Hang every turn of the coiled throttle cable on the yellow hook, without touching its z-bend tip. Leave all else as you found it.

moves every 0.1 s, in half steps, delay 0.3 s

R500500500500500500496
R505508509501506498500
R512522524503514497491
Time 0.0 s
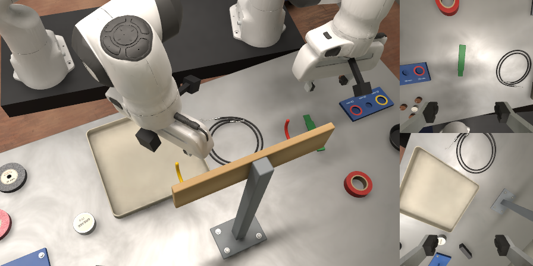C559 R488661342514599503582490443080e402574423 L576673386492599485405488470080e562569497

R519536540504522495500
R525546551505528493496
R528546550506532491500
R527542541506532491494
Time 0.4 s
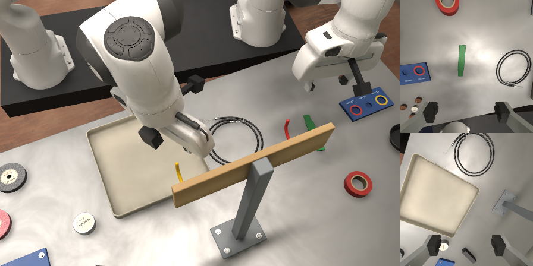C559 R490665346516599503577490437071e402574423 L576673386492599485405488470080e562569497

R523538528506532491500
R524534522506532491493
R522528515506532490500
R522526511508530490494
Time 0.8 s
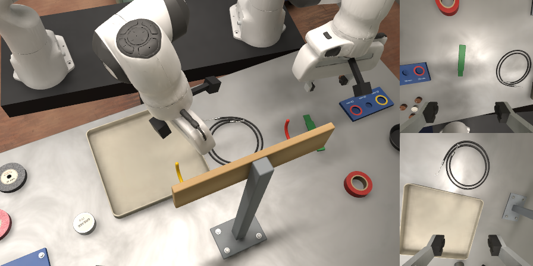C559 R495675356523597503558489420061e403574424 L576673386492599485405488470080e562569497

R521522506506530491500
R523520502506530491495
R522520500506532491500
R520520497506532491494
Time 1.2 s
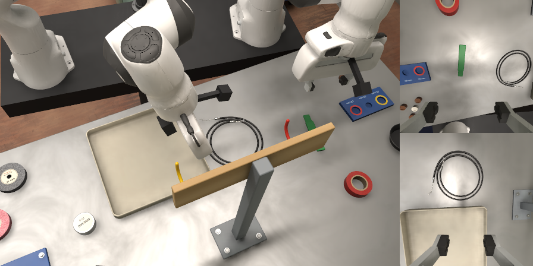C559 R500681359530595501535490407048e407575423 L576673386492599485405488470080e562569497

R520520499506532491500
R520518497506532491494e534512511
R521518495506532491500e547514527
R523516496506530491497e550516532
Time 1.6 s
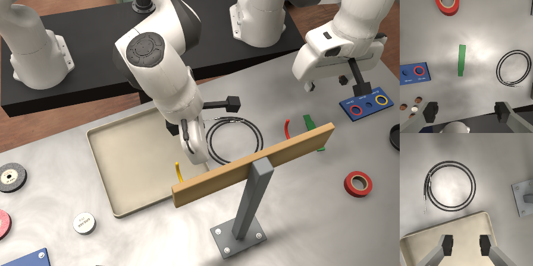C559 R505685359536593497510493401037e410577421 L576673386492599485405488470080e562569497

R517516496505528493500e545516533
R514512497502522494500e536514529
R511506500501514496500e524510520
R504504500500506500500
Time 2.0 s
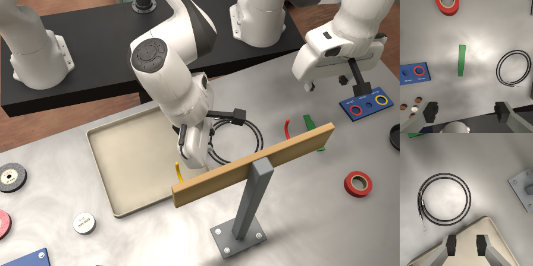C559 R509689358540591493485499401028e419580426 L576673386492599485405488470080e562569497

hold
hold
R503504499
R515532495
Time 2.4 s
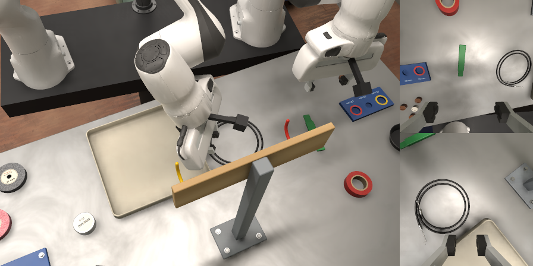C559 R511691358541591490476500403028e425582430 L576673386492599485405488470080e562569497

R530562490
R537574489
R534566490 L500500500
R532558491
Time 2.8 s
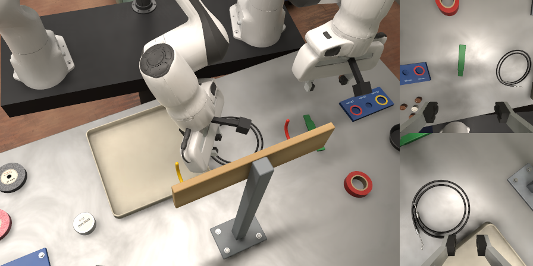C559 R514695357541591490476500403028e427584429 L576673386492599485405488470080e562569497

R526550493
R513534494
R504520500
R501502498500500500500
